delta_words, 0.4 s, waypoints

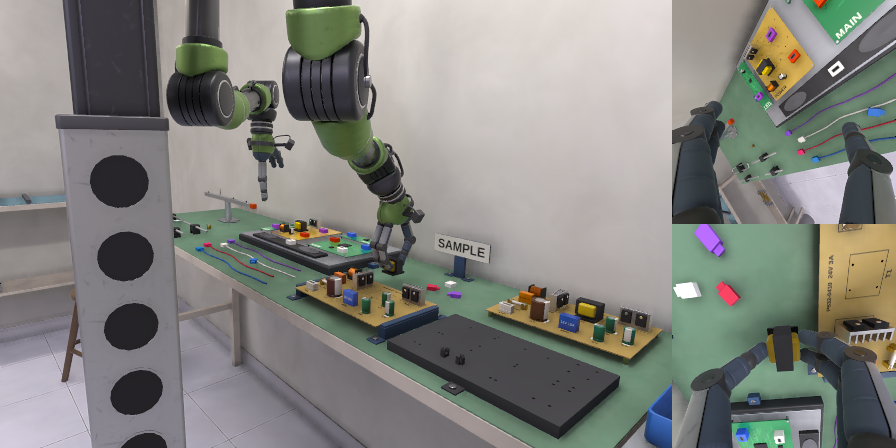R 134 274 968, 0 100 0, -79 0 -61, 31, tips 0 -25 145, 12 23 146, -12 23 147. L -184 120 1265, 9 84 54, -14 54 -83, 126, tips 0 75 145, 12 -74 147, -12 -74 147. Base. Camera 342, 0 19 98, 100 -1 0

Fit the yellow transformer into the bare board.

R left 32 up 22 near 92 ccw 1 close 15t500508498i500495499m500492498 L up 1 near 1 B500500500
